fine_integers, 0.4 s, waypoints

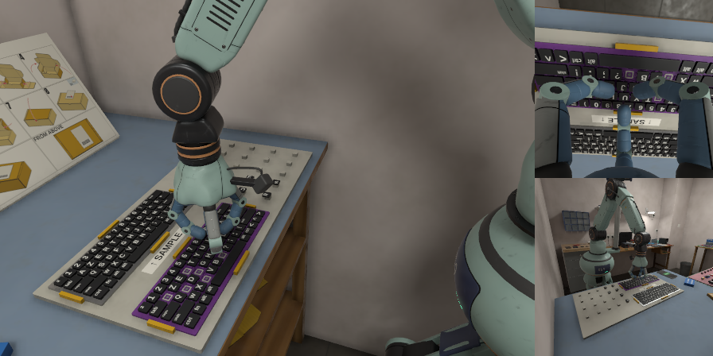R 432 104 37, -3 -1 -100, 43 90 -2, 26, tips 0 -21 133, 18 10 132, -18 11 133. Base. Camera 180 513 435, 31 -80 -52, -94 -35 -2
43190,10421,3723,-6881,-30386,239,2614,0,-2112,13303,1789,1035,13237,-1842,1094,13321,0,0,0

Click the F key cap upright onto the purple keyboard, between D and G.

45130,-2476,3719,-16535,-26803,-55,2740,0,-2097,13221,1782,993,13249,-1824,1092,13302,25,-20,-1
